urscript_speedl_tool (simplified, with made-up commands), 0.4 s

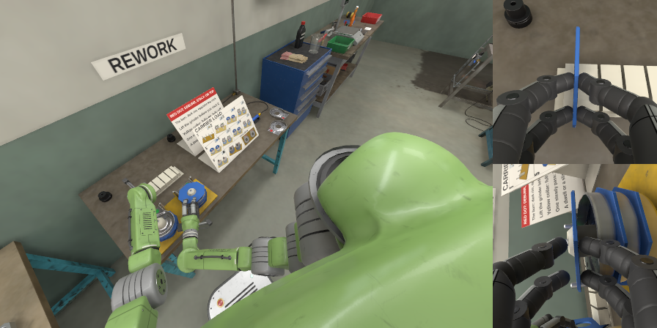R -261 752 342, -21 16 97, 3 99 -15, 9, tips 18 -14 147, 18 11 145, -18 13 146, -18 -13 147. L -522 745 387, -56 71 43, 61 0 80, 0, tips 19 8 146, 18 -6 146, -18 -7 146, -18 7 146. Base. Camera 859, 0 80 60, 100 0 0

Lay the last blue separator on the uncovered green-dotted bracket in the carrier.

right: speedl(in_tool([0.000, 0.001, -0.003, 0.00, 0.00, 0.00]), a=5)
right: rq_move(212)
right: set_thumb([0.000, 0.000, 0.000])
right: set_index([0.000, 0.010, 0.002])
right: set_middle([0.000, 0.004, 0.001])
right: set_ring([0.000, 0.000, 0.000])
left: speedl(in_tool([0.000, 0.000, 0.000, 0.00, 0.00, 0.00]), a=5)
left: rq_move(255)
left: set_thumb([0.000, 0.000, 0.000])
left: set_index([0.000, 0.000, 0.000])
left: set_middle([0.000, 0.000, 0.000])
left: set_ring([0.000, 0.000, 0.000])
set_base([0.000, 0.000, 0.000])
